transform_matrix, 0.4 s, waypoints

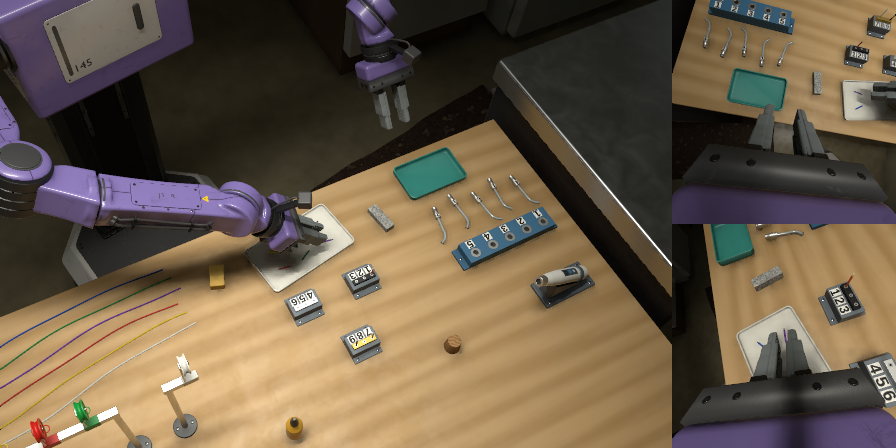R 569 130 44, 25 65 -72, 93 -36 0, 13. L 501 373 141, 57 -10 -82, -17 -98 0, 29. Camera 1080 -311 1199, -37 36 -86, 63 78 5
right matrix: 0.258 0.934 0.246 0.569 0.674 -0.357 0.647 0.130 0.692 -0.001 -0.722 0.044; gripper: 0.013
left matrix: 0.806 -0.174 0.565 0.501 -0.144 -0.985 -0.098 0.373 0.574 -0.002 -0.819 0.141; gripper: 0.029

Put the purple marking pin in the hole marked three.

right matrix: 0.253 0.935 0.250 0.574 0.669 -0.356 0.653 0.144 0.699 0.002 -0.715 0.022
left matrix: 0.806 -0.174 0.565 0.501 -0.143 -0.985 -0.098 0.373 0.574 -0.002 -0.819 0.141
